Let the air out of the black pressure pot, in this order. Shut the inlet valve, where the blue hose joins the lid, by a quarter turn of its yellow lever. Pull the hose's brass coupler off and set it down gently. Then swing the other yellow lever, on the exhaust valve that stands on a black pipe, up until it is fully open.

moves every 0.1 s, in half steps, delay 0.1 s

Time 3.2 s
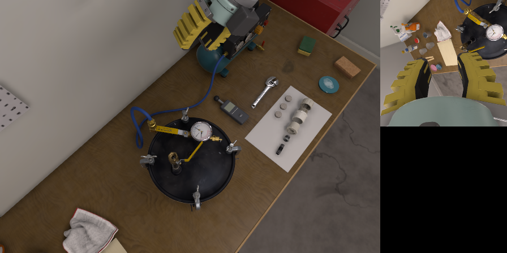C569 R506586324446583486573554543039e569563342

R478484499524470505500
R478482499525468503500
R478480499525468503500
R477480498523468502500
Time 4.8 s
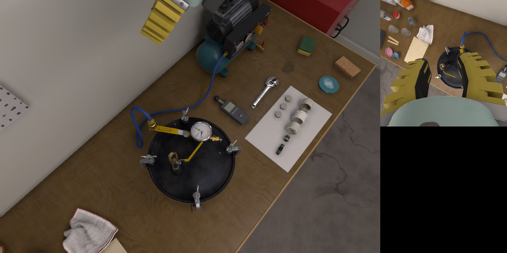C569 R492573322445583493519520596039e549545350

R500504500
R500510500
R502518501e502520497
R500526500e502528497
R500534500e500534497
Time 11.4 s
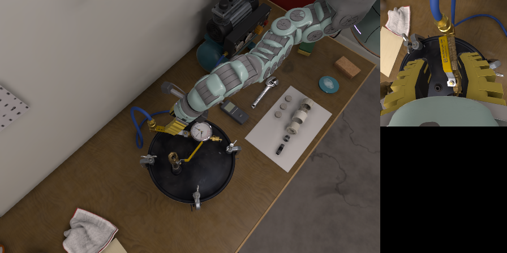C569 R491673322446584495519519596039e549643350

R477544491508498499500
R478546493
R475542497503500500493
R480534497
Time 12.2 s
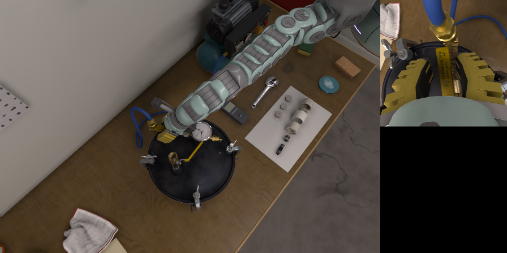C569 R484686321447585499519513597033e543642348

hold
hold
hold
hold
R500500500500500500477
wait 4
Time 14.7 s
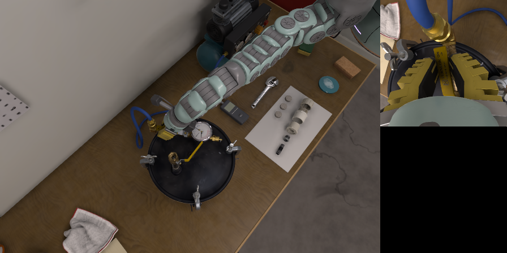C569 R484686322452588496527519594016e542642349

R507496525480530480500
R508496523484532478500
R511496523484532478500
R512496524487534478500
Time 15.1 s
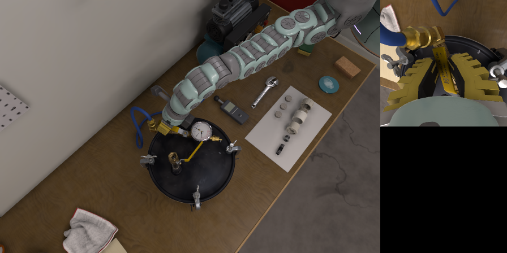C569 R485684325463593492548527584016e539641352

R514498525487534478500
R518498523488534476500
R521498523489536477500
R523500522492538477500
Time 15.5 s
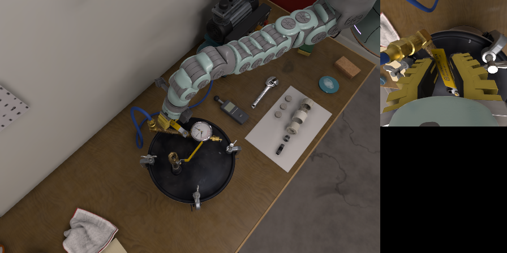C569 R488683329473596489568527568018e537639355

R524502518494540481500
R527502517496542482500
R527504514496542485500
R528506513498542486500
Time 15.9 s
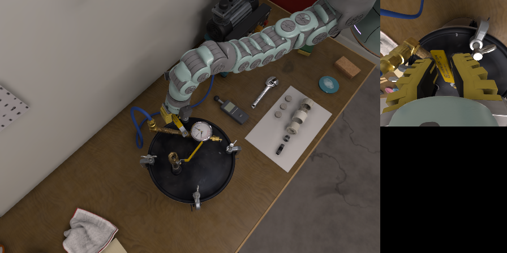C569 R491681332480598490586522546018e537639357

R529508511500542490500
R529510508501540491500
R527512507500538493500
R526512504501536496500
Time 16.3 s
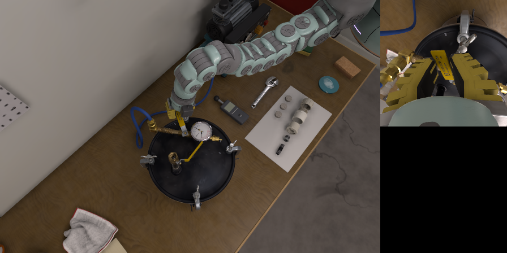C569 R495680334482598494596519521018e539642355

R526512504501534496500
R528512503501538498500
R533512499501540498500
R533512499500542500500
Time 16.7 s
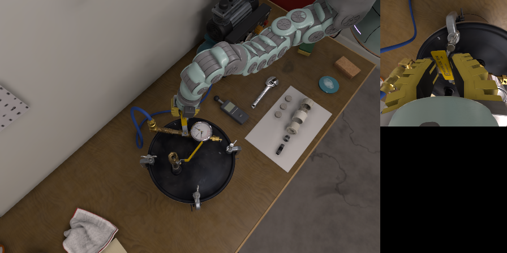C569 R499680334480598500598520498018e542642356

R532512496498542499500
R528514496496538499500
R524514495494532498500
R518514496495520496500
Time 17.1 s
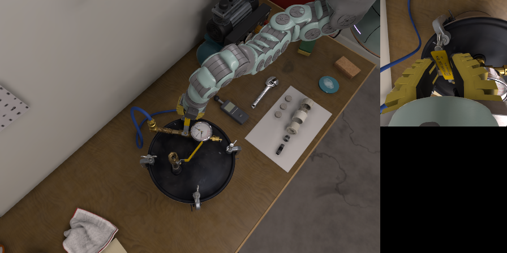C569 R503679334478597504594522473018e546641355

hold
hold
R514518498499500494510e502502507
R511516498500490493500e497492515
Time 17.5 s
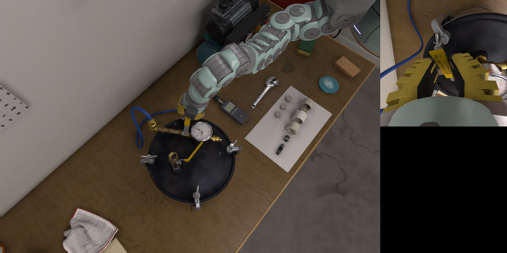C569 R504679334478597504592522467018e546641356

R507512500503476492500e487480521
R499508504504468495500e486474527
R494502505504470498500e485472524
R495500504504480498500e489480512
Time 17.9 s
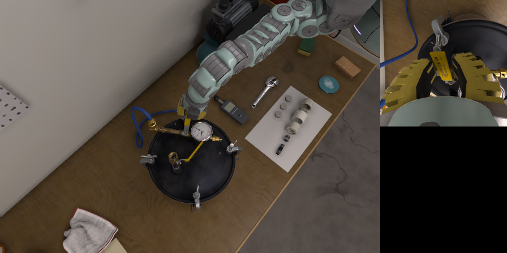C569 R504681334480598503596520483026e544637359

R497498500
R499506502
R499512502497500500495e500496510
R498512503
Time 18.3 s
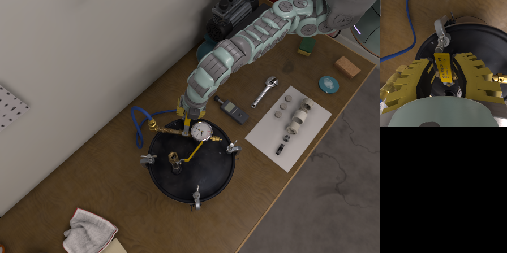C569 R504681335481598504597520489026e543635361

R498508503500500500500
hold
hold
hold
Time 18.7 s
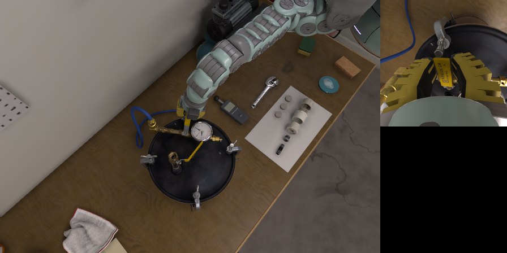C569 R503683335481598503597520489023e543634362

R499500502500500500487
hold
hold
hold
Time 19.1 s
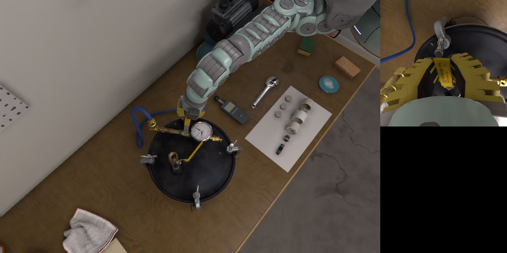C569 R503683335481598503598520490016e543634362

hold
R500500500500502500494
hold
hold
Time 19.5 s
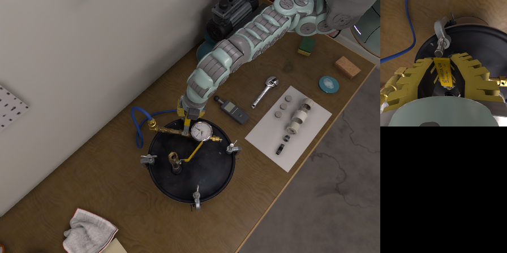C569 R503682335480598503597520489015e543634362

R503500500500510500500e500496500
R506500499497520500500
R510500497494526501500
R511500495494526501500e506494502
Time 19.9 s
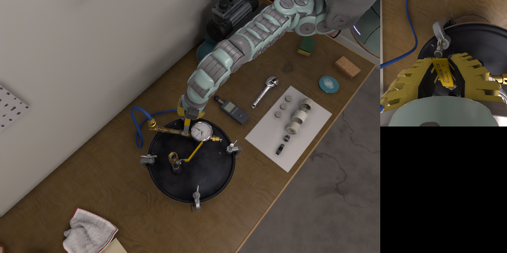C569 R504682335480598504596520480015e543634362

R514500495496524499500
R514500495496520499500
R512498494496516499500
R509498494497512500500
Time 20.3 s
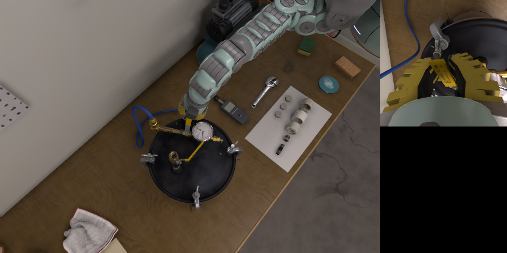C569 R505683335480598504592520467016e544633362

hold
hold
hold
R502498497500502500510
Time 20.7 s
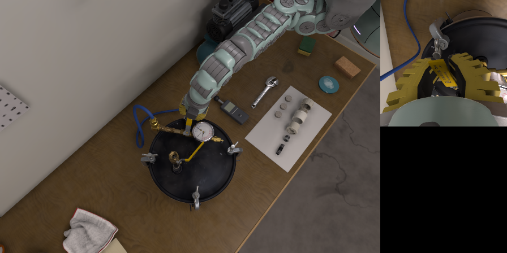C569 R505683335481598504592520465016e544634362

R501500498500500500511
R500500500
hold
hold
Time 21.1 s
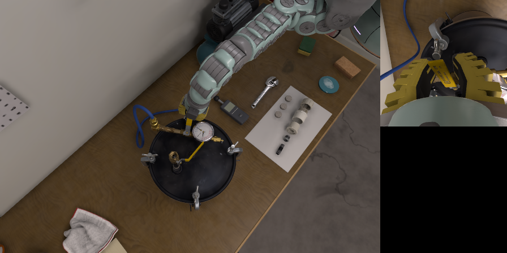C569 R505683335481598504592519466031e544634362

R501494498
R507466498
R510440497499500502500
R493442500486502505500
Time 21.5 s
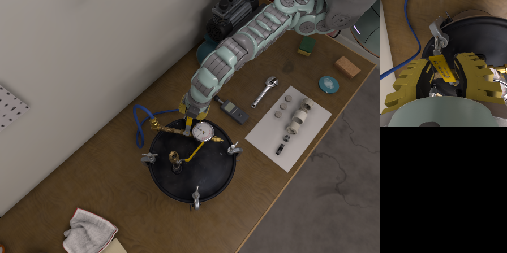C569 R506679335480598504592520465031e544633362

R470464503474506508506
R456486510467508511500
R451494506463508513510
R450500508462506512500
